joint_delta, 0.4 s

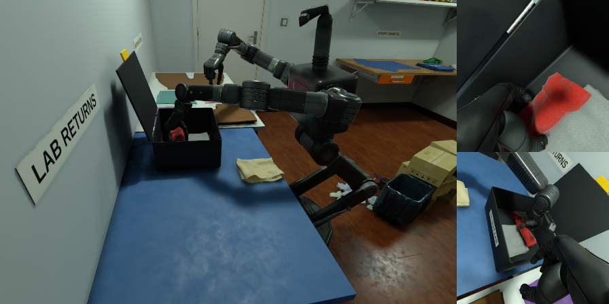R joints 116 64 -81 114 102 -73 8, 459 -212 242, 0 0 -100, 71 71 0, 24, tips 15 20 124, 15 74 126, 7 43 74, -10 40 66, -22 39 60. L joints 107 -2 -113 48 94 -68 46, 643 -5 48, -29 11 -95, -95 4 30, 53, tips 16 -15 125, 21 -83 125, 4 -83 125, -13 -81 122, -28 -79 109. Torso joints 190. Base. Camera 621 927 577, -18 -83 -53, -98 18 5

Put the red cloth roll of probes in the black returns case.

R499500499500499501500501t500500500i500500500m500500500r500500499l500500499 L490515511528445530537485t501479496i500513499m500505499r500503500l500500500 B500500500
